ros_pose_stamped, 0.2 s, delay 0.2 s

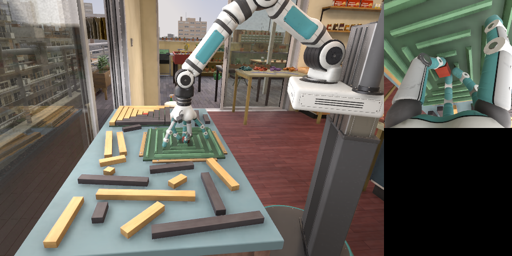R 572 248 30, 0 -1 -100, 72 -69 1, 25, tips 0 -21 146, 98 -32 140, 10 15 144, -12 19 146, -97 -32 140. Base. Camera 273 1102 424, 27 -89 -36, -95 -30 3
pose: {position: {x: 0.5718, y: 0.2475, z: 0.0303}, orientation: {x: 0.920, y: 0.392, z: 0.001, w: 0.003}}
gripper: {position: 0.0250}
thumb: {thumb_x: 0.0000, thumb_y: -0.0212, thumb_z: 0.1460}
index: {index_x: 0.0977, index_y: -0.0324, index_z: 0.1403}
middle: {middle_x: 0.0102, middle_y: 0.0145, middle_z: 0.1443}
ring: {ring_x: -0.0121, ring_y: 0.0190, ring_z: 0.1464}
little: {little_x: -0.0973, little_y: -0.0316, little_z: 0.1403}
base: {forward: 0.0000, left: 0.0000, turn_left: 0.000}

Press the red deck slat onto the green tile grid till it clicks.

pose: {position: {x: 0.5724, y: 0.2475, z: 0.0382}, orientation: {x: 0.920, y: 0.392, z: 0.001, w: 0.003}}
gripper: {position: 0.0481}
thumb: {thumb_x: 0.0000, thumb_y: -0.0329, thumb_z: 0.1459}
index: {index_x: 0.1065, index_y: -0.0344, index_z: 0.1344}
middle: {middle_x: 0.0200, middle_y: 0.0276, middle_z: 0.1456}
ring: {ring_x: -0.0191, ring_y: 0.0268, ring_z: 0.1464}
little: {little_x: -0.1073, little_y: -0.0346, little_z: 0.1332}
